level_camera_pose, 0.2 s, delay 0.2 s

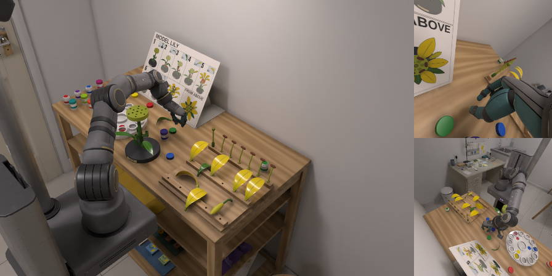R -115 952 1231, -3 100 5, 88 5 -47, 4, tips 18 25 104, 17 54 106, 4 29 63. Base. Camera 1022, 0 64 77, 100 0 0
R471738558497600505588505453004t500500500i500500500m500500500 B500500500

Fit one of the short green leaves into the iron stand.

R472738557497600505588505453004 B500517500
